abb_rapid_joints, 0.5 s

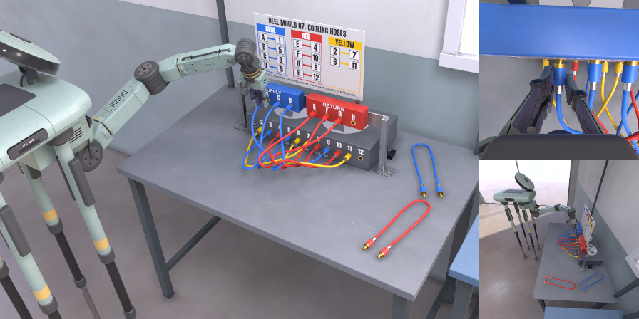R joints -1 108 84 65 -89 -97 -67, 802 -338 199, 28 1 -96, 3 -100 0, 16. Torso joints 613. Base. Camera -542 -1355 1210, 60 52 -60, 59 -80 -11
MoveAbsJ [-0.5,108.0,84.1,65.4,-88.8,-96.5,-66.7], vmax, fine, tool0;
g_MoveTo 15.6;
Set_torso [613.0];
Set_base [0.0,0.0,0.0];

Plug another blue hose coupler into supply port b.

MoveAbsJ [0.5,107.8,84.9,62.7,-86.7,-95.3,-64.7], vmax, fine, tool0;
g_MoveTo 0.2;
Set_base [-0.1,0.0,0.0];
